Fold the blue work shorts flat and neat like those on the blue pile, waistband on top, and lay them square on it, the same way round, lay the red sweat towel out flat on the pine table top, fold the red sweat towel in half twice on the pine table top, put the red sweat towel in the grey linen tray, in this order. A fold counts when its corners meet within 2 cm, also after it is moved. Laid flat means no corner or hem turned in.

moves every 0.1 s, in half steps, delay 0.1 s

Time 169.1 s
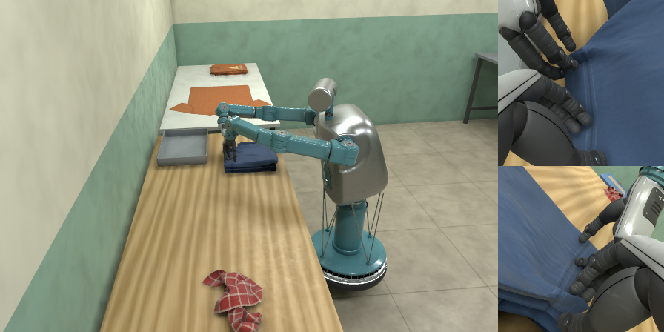C528 R467743761502599484511484402023t515528624i521566626m504566625e527712810 L474744732514597479555475420033t515477625i521429626m504429625e533696677

R500502512502500500500
R500504510 Li500498500
R498506510504500500500
R498508508
R498508506
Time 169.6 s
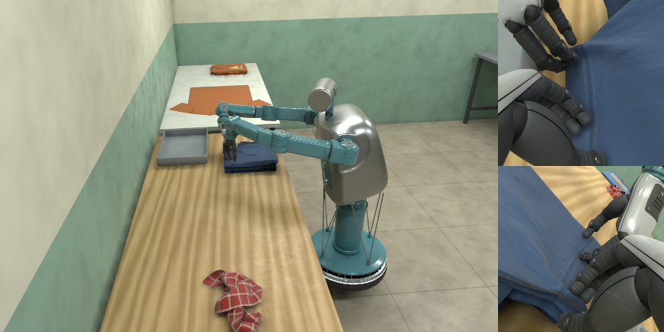C528 R467744763501599486511486402024t515528624i521566626m504566625e527712811 L474744732514597479555475420033t515477625i521429625m504429625e533696677

R498508506
R500508506
R500508504
R498508502
Lm499498501
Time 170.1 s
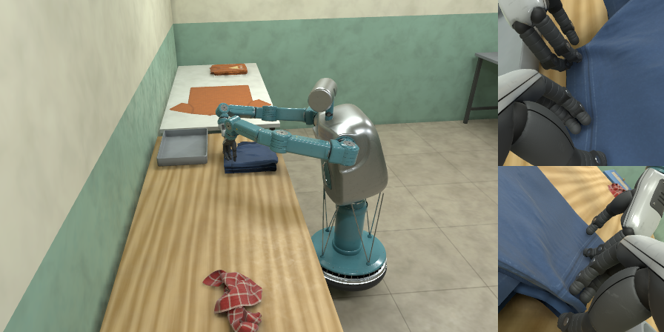C528 R467745764501599486511486402024t515528624i521566626m504566625e527712811 L474744732514597479555475420033t515477625i521429625m504429625e533696677

hold
Rm500499500
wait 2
Li500499501
Lm500497501
R498504502
hold
Rm500499499
Lm500498501
Ri501499499
R500498500
R500492502498500500500
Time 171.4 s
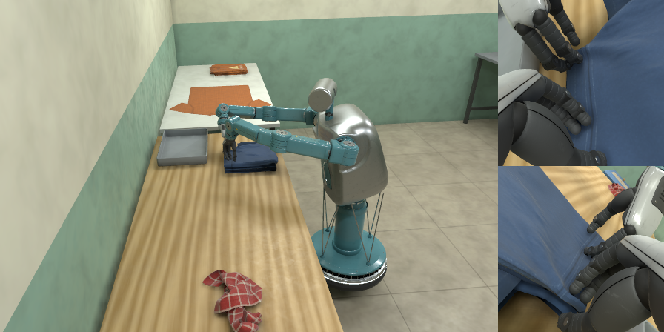C528 R467746765502599486511486402024t515528624i522566625m504566625e527713811 L474744732514597479555475420033t515477625i521429626m504429626e533696677

R498486504i500499500m500499500 Li500498500
R498480504498500500500
R500476504498500500500i499500500 Lm501497500
R500476506498500500500 Li500498500
R500476506498500500500m500501500
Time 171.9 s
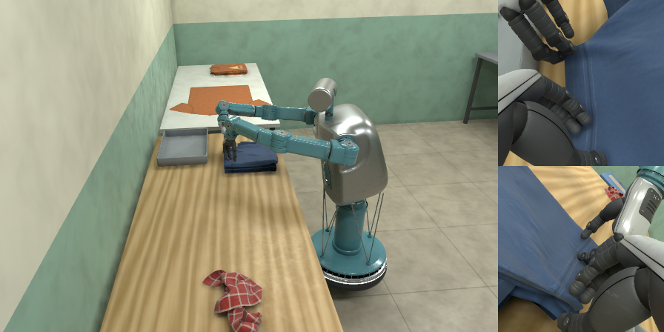C528 R467740766501599484511484402023t515528624i521565625m504565625e527710812 L474744732514597479555475420033t515477625i521429625m505429625e533696677

R502478506498500498500
R504480506498500498500 Lm500498501
R502484504498500500500
R500488504
Lm499498501
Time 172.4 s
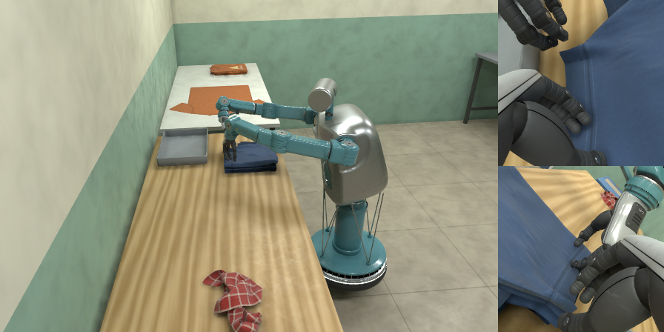C528 R468735767502598483511483402023t515528624i521565625m504566625e527708812 L474744732514597479555475420033t515477625i521429625m505429625e533696677

R500500500
L500506500
hold
R496502502498502500500
R490504506494506500500
R486506508492510500500
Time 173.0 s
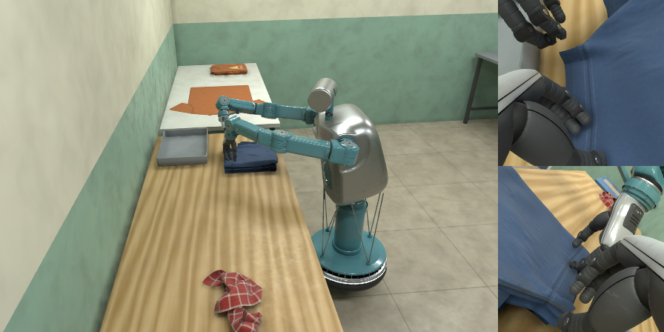C528 R467735768501598481509481402023t515528624i521565625m504566625e528709813 L474744732514597479555475420033t515477625i521429625m504429625e533696677

R484508510490512498500
R482510512486514498500
R480512512484516500500 Lm500498501
R482514510482518502500
R484516508480518502500
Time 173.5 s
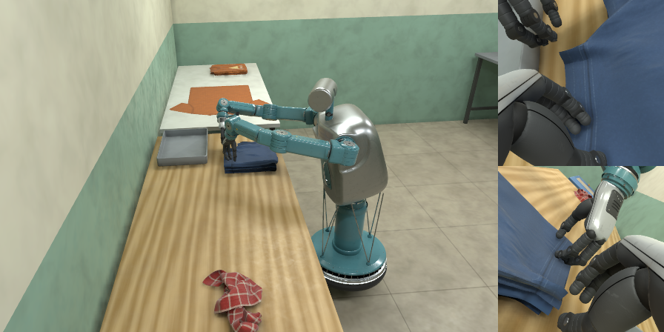C528 R462738770498595468495468405023t515528624i521565625m504566625e529713816 L474744732514597479555475420033t515477625i521429625m504429625e533696677

R486518506480516502500
R486518502480516502500
R490520500480514504500e518530524
R492522502480514504500
R492520500480512504500
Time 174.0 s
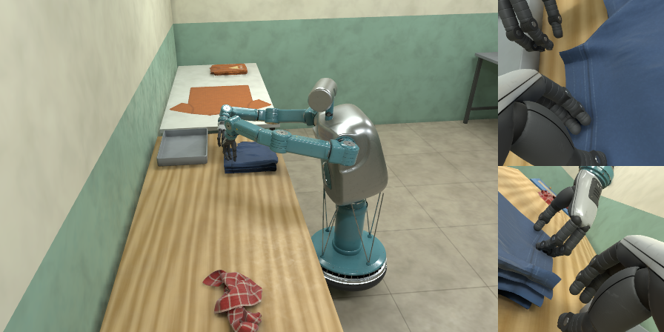C528 R459742770490587451483450415023t515528624i521565625m504566625e534722822 L474744732514597479555475420033t515477625i521429625m504429625e533696677

R494520498482510504500
R496518498484508504500
R498516498486508504500 Lm500497501
R498512496490506502500 Li501498501
R498504498496502502500
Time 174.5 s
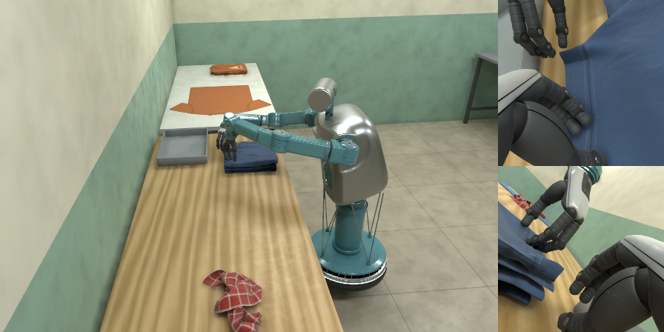C528 R458746769483579441478439424023t515528624i521565625m504566625e537729824 L474744732514597479555475420033t515477625i521429625m504429625e533696677

R500502498
hold
hold
L500488498
L500468496
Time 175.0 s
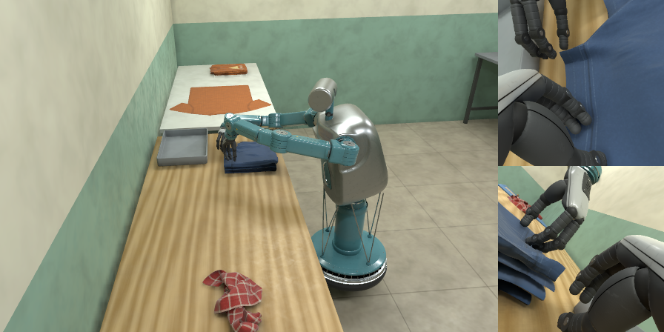C528 R458746769483579441479438424023t515528624i521565625m504566625e538730824 L474743732514597479555474420034t515477625i522428626m504428626e533696677

L502454494i500499500m500499500
L504448488500498500500i499501499m500502499
L508444472502492500500
L515442456504488502500e503454432
L521444440504484502500e509452412
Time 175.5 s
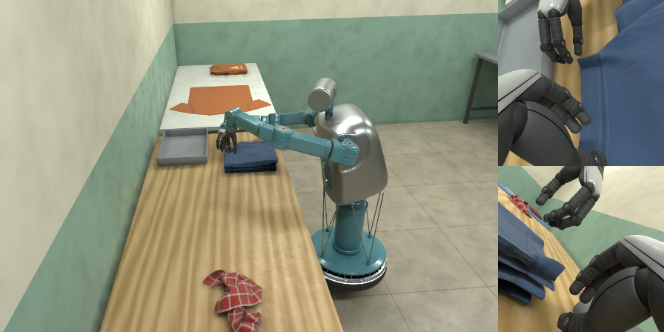C528 R458746769483579441479438424023t515528624i521565625m504566625e538730825 L476728726515597481559476423034t515477625i521429625m504428625e534687669

L523450432502480502500
L523458428502480502500
L521466426502482502500
L521470422504482502500
L521474420502480500500
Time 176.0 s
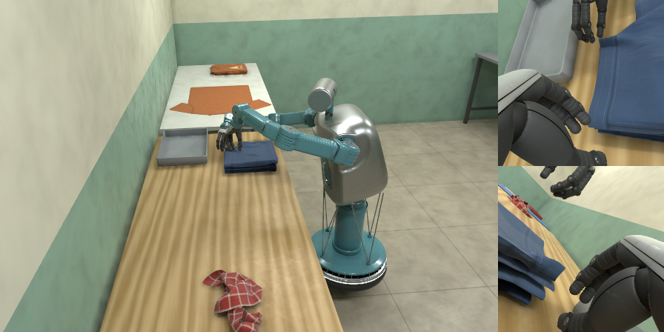C528 R458746769483579441479438424023t515528624i521565625m504566625e538730824 L482717707515598486572480434034t515477625i521429625m504429625e539680645

L521476420502480500500e535484430
L521480420502480502500
R500500500 L521484422502482502500
L519488424500484500500
L517492428500484500500
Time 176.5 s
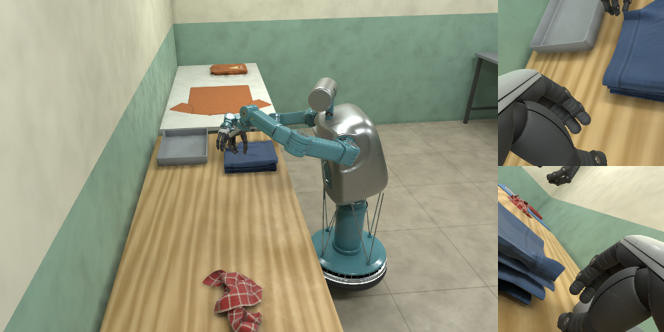C528 R458746769483579441479438424023t515528624i521565625m504566625e538729824 L488712685515598491583482448034t515477625i521429625m504429625e549678626

L515494434500484500500
L513496444500488500500e532498462
L511498456500490500500
L506500474
hold
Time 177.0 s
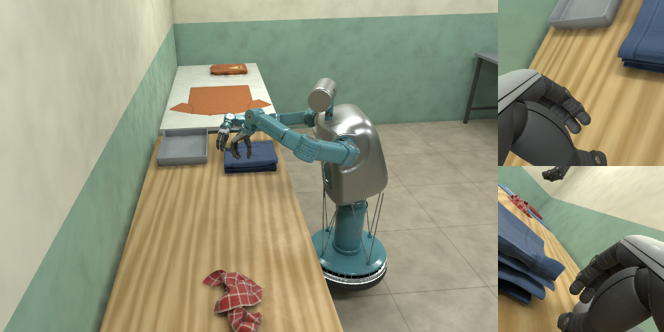C528 R458746769483579441479438424023t515528624i521565625m504566625e537730824 L491711672516599493589483457034t515477625i521429625m504429625e556678617

hold
hold
R498484502504502498500t500494500i500507500m500506500
R496466502508504496500t500488500i500512500m500512500
R496456502512504496500t500484500i500517500m500516500
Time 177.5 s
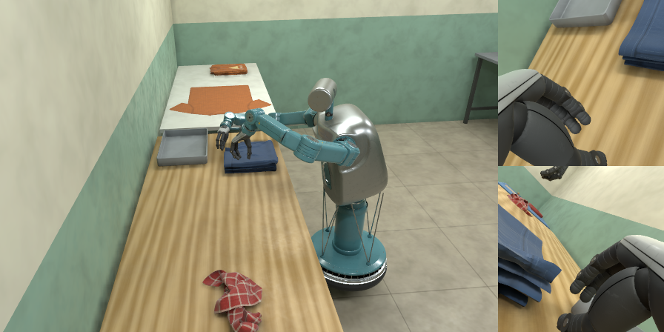C528 R457743769483581443477441423034t515522624i521571625m504572625e537727825 L491711672516598493588483457034t515477625i521429625m504429625e556678617

R498456500514506496500t500486500i500514500m500514500
R502456498516510496500
R506458496516512494500e506460520
R510458492518516492500
R512458488520518492500
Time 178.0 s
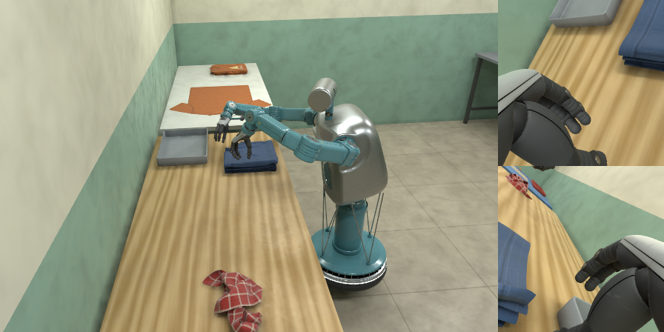C528 R458731769483589458466455417062t515509624i521585625m504585625e538717829 L491711672516598493588483457034t515477625i521429625m504429625e556678617

R516460486520522490500
R520462484520524488500
R524464484520526488500
R526466482520526486500
R524470482518526486500
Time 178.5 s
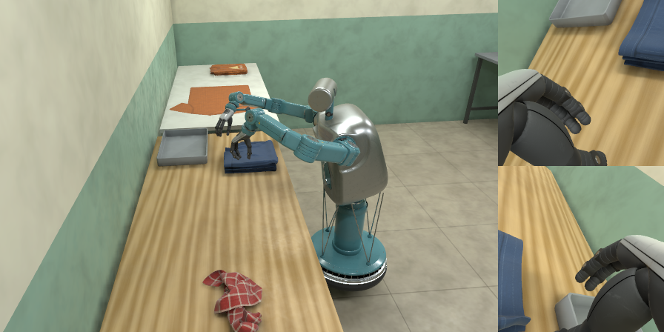C528 R464722766486597480444476421062t515508624i521585625m504586625e539706832 L491711672516598493588483457034t515477625i521429625m504429625e556678617

R522474482518524486500
R524476482518524484500
R524476482516524484500
R524480482514522484500
R524482482512522484500
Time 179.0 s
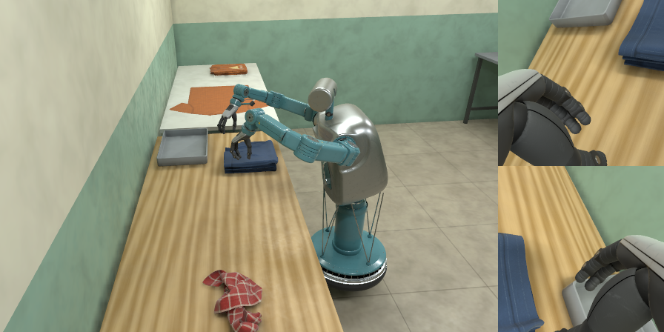C528 R471715762497600498426497433062t515508624i521585625m504586625e536696827 L491711672516598493588483457034t515477625i521429625m504429625e556678617

R522484482512520484500
R522488484510518486500
R522490484508516488500
R520494486508514488500e496472480
R516494488508514488500e496476480
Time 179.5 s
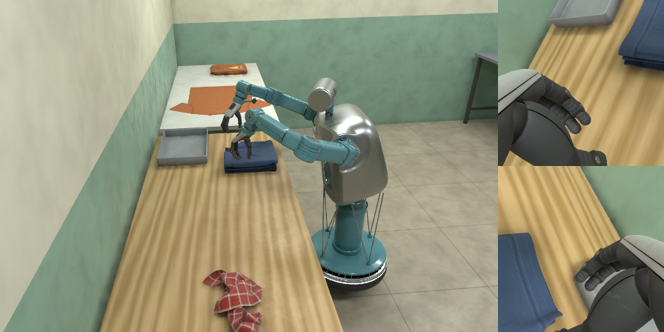C528 R477712758510599507416512447062t515508624i521585625m504586625e534688820 L491711672516598493588483457034t515477625i521429625m504429625e556678617

R514496490506512492500
R508498494502506496500
hold
R500500500
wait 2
B499502500
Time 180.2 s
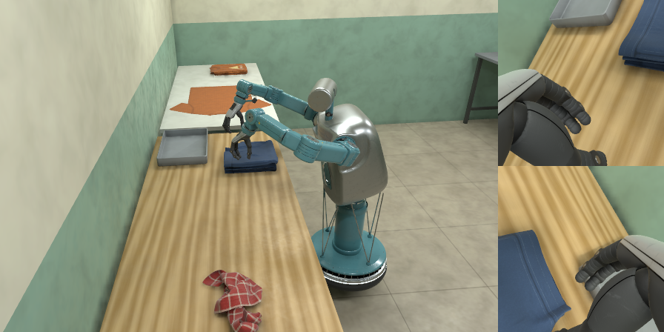C528 R480712756515599508414517452062t515508624i521585625m504586625e533687818 L491711672516598493588483457034t515477625i521429625m504429625e556678617

B499508500
B500514500
B500519500
B499525500
B498530500
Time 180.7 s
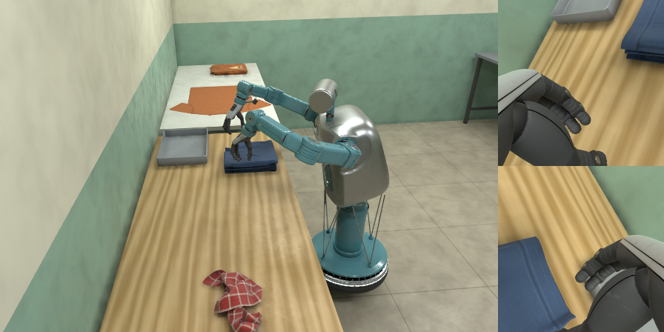C528 R480712750515599508414517452062t515508624i521585625m504586625e535687810 L491712665516598493588482457034t515477625i521429625m504429625e557678609

B498535500
L500500498 B499539500
B499544500
B498548500
B498552500
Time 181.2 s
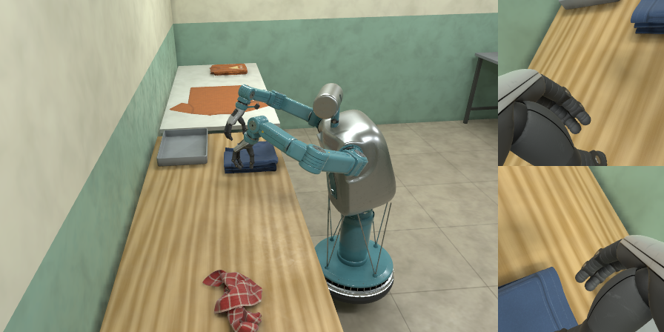C528 R483712728515599508414517452062t515508624i521585625m504586625e537687787 L494711643516598493588482457034t515477625i521429625m504429625e560678586

B498556500
B498560500
B497562500
B497565500
B498567500
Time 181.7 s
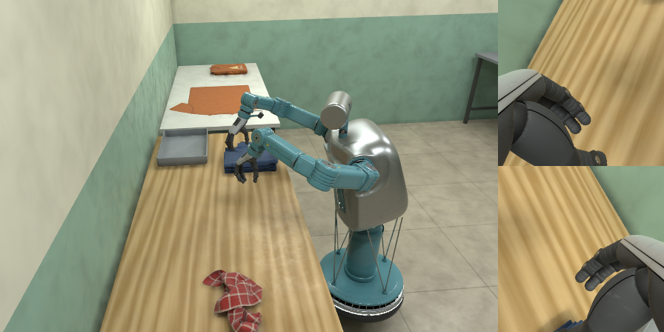C528 R487712695515599508414517452062t515508624i521585625m504586625e541687753 L498711610516598493588483457034t515477625i521429625m504429625e564678552

B498569500
B497570500
B497571499
B497571499
B497571500
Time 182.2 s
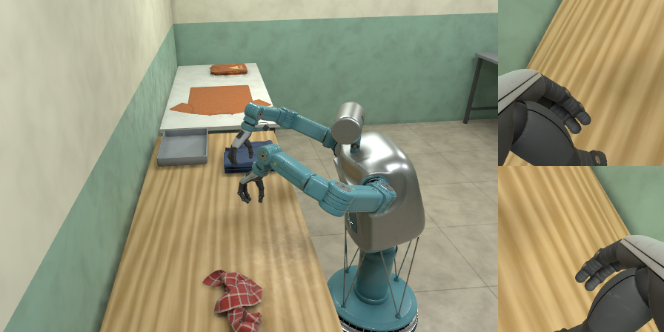C528 R491711656515599508414517452062t515508624i521585625m504586625e546687714 L502711571516598493588483457034t515477625i521429625m504429625e568678513

B497571500
B498570500
B498569500
B497568500
B497565500
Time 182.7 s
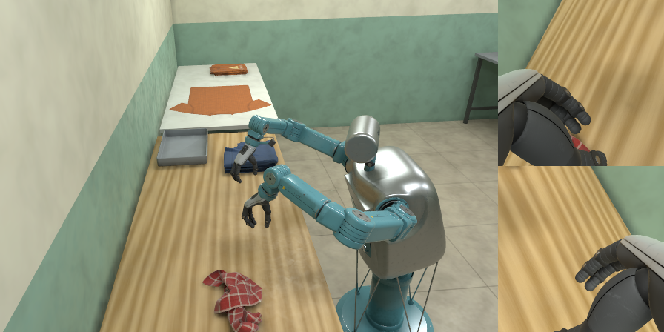C528 R495712616515599508414517452062t515508624i521585625m504586625e550687674 L507712532516598493588483457034t515477625i521429625m504429625e572678473

B498562500
B498560500
B498557500
B498553500
B498549500
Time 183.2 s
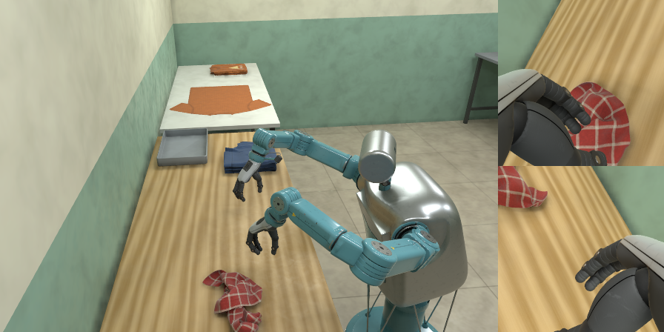C528 R499712582515599508414517452062t515508624i521585625m504586625e554687642 L510711498516598493588483457034t515477625i521429625m504429625e576678441

B498545500
B498540500
B499535500
B499531500
B499526500
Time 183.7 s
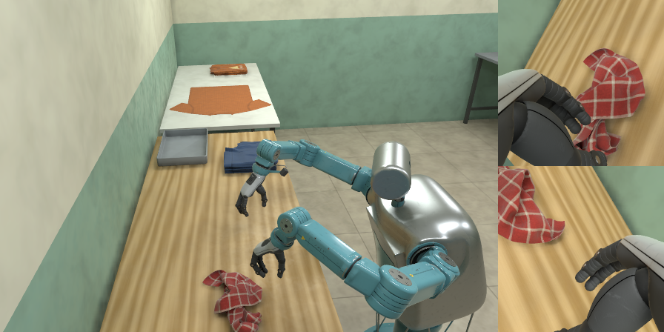C528 R502712560515599508414517452062t515508624i521585625m504586625e556687620 L513711475516598493588483457034t515477625i521429625m504429625e578678419

B499520500
B499514500
B500509500
hold
hold
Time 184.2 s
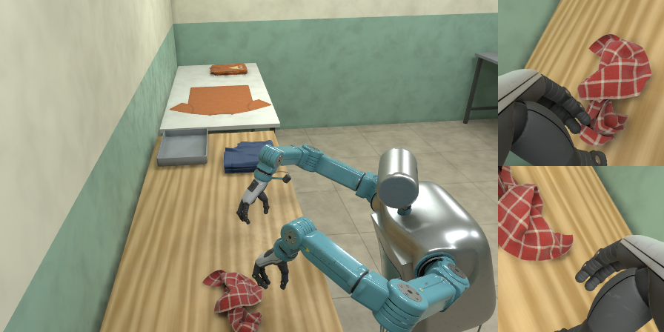C528 R503712551515599508414517452062t515508624i521585625m504586625e557687613 L514711466516598493588483457034t515477625i521429625m504429625e579678412

hold
hold
hold
hold
hold
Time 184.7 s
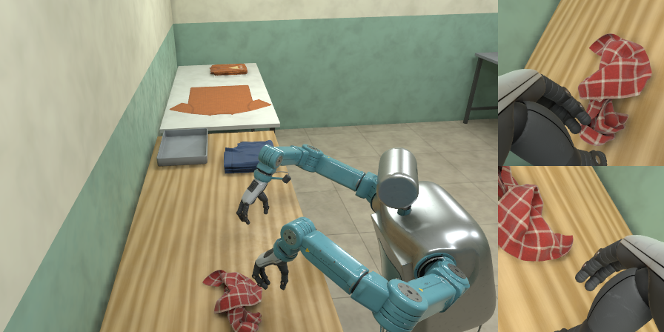C528 R503712551515599508414517452062t515508624i521585625m504586625e557687613 L514711467516598493588483457034t515477625i521429625m504429625e579678412

B502497500
B507488500
B513475500
B520463501
B525456501
B526453501
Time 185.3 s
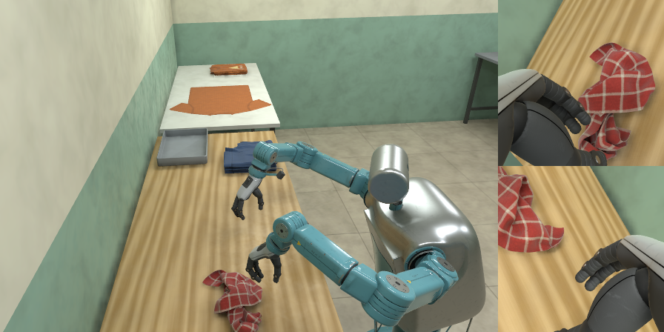C528 R495711563515599508414517452062t515508624i521585625m504586625e547687627 L506711478516599493588483457034t515477625i521429625m504429625e570678426

B524456501
B520463501
B514474500
B507488500
hold
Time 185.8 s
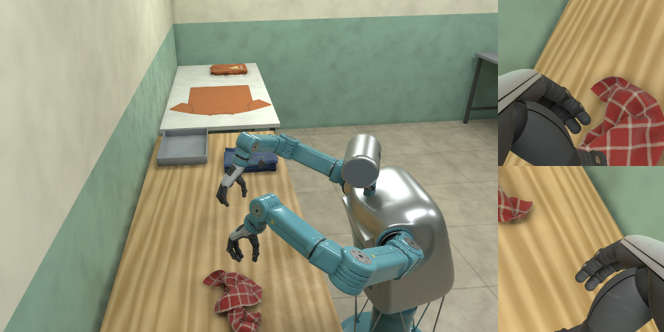C528 R482712582515599508414517452062t515508624i521585625m504586625e536687644 L493712498516598492588482457034t515477625i521429625m504429625e559678443

hold
hold
hold
hold
hold
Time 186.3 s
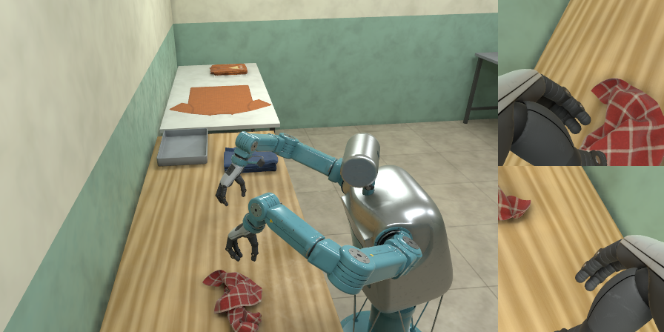C528 R482712581515599508414517452062t515508624i521585625m504586625e536687643 L494711497516598493589483457034t515477625i521429625m504429625e559678443

L486506510500502502500t500503500i500497500m500497500
L470514522502504504500
L460522531502508506500m500498500
L454528535504508506500
L448532537504508508500
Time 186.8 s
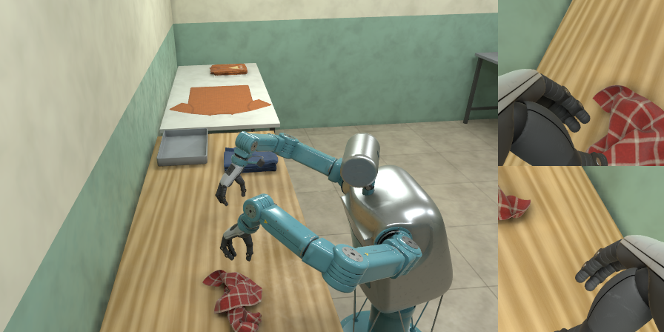C528 R482712581515599508414517452062t515508624i521585625m504586625e536687644 L487715502513599493587486453039t515480625i521426625m504426625e553681448

L443538539504510508500
L443544541504510508500
L443550539504508508500
L446552535504508508500e472528538
L450554533506508508500e474530536
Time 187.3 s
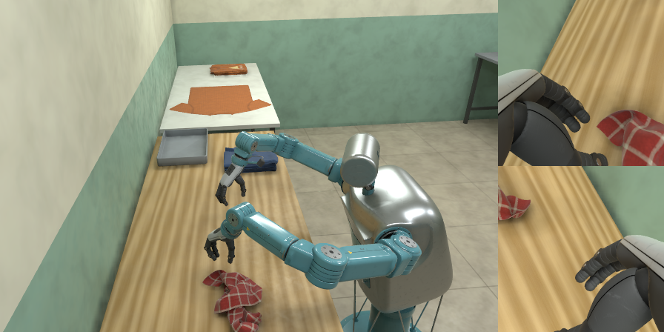C528 R482712582515599508414517452062t515508624i521585625m504586625e536687644 L472727513506600496584493446039t515480625i521426625m504426625e544688459

L456554529504506506500
L462550523504506506500
L468544518504506506500
L476536514
L486520508
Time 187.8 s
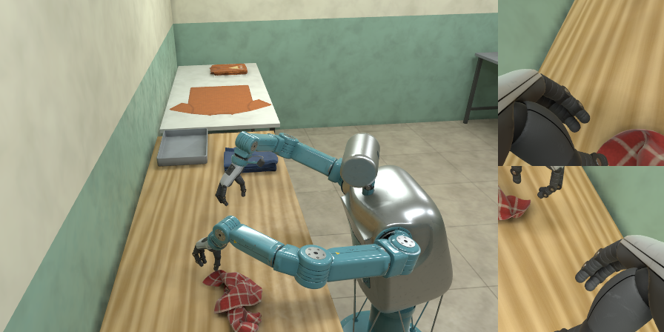C528 R482712581515599508414517452062t515508624i521585625m504586625e536687644 L461740520501600500580499441039t515480625i521426625m504426625e539697467

L496506504500500502500
hold
hold
hold
hold
L500498498
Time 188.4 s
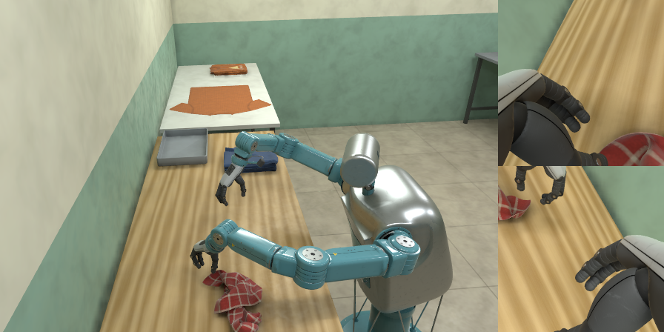C528 R482712582515599508414517452062t515508624i521585625m504586625e536687644 L459742521500600500580500441039t515480625i521426625m504426625e539698467

hold
hold
hold
L498506502
L498514504
L496522506
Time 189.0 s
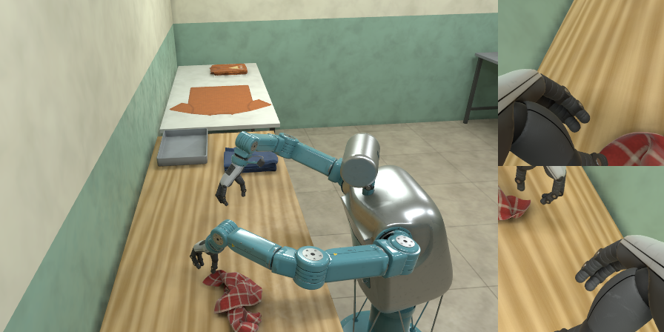C528 R482712582515599508414517452062t515508624i521585625m504586625e536687644 L459743521500600500580500441039t515480625i521426625m504426625e539698467

L496524506
L498526506
L498528506
L498528504
L500526502
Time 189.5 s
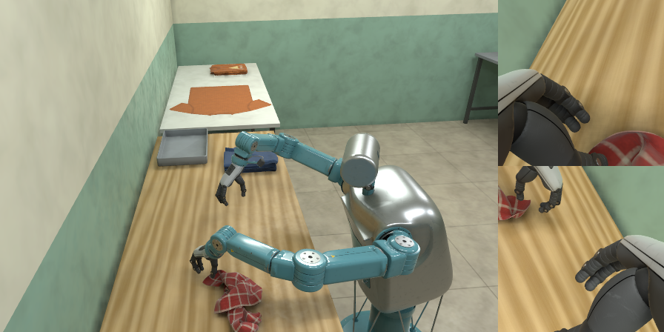C528 R482712582515599508414517452062t515508624i521585625m504586625e536687644 L458750522500600500580500441039t515480625i521426625m504426625e538702469

L500522500
L500518500e500502500
L500510500
hold
hold
